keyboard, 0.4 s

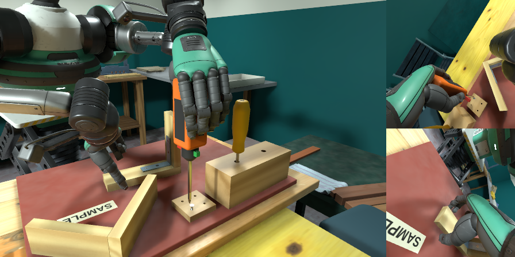R -166 278 480, 30 93 22, -59 0 81, 62, tips 15 8 125, 24 85 126, 6 85 125, -10 40 66, -21 39 59. L -4 124 380, 6 100 3, -18 -1 98, 31, tips 34 -28 122, 19 -77 125, 4 -70 125, -12 -68 121, -28 -71 109. Base. Camera 312, 0 33 94, 100 0 0

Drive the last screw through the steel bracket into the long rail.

L> d1 f2 s1 e3 x15 ring 0 2 0
